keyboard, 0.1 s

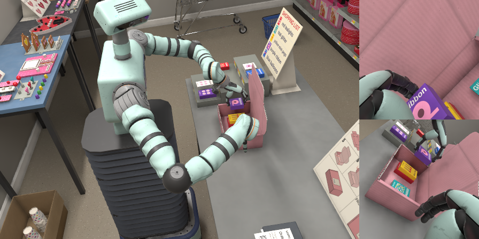R 149 895 915, 1 100 3, 30 -3 95, 54, tips 12 6 105, 18 72 106, 3 72 106. L 144 898 1181, 0 100 0, -100 0 -5, 54, tips 13 -6 104, 17 -73 105, 3 -73 105. Base. Camera 1832, -8 63 77, 99 12 0

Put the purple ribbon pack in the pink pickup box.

L> d2 f6 s22 x15
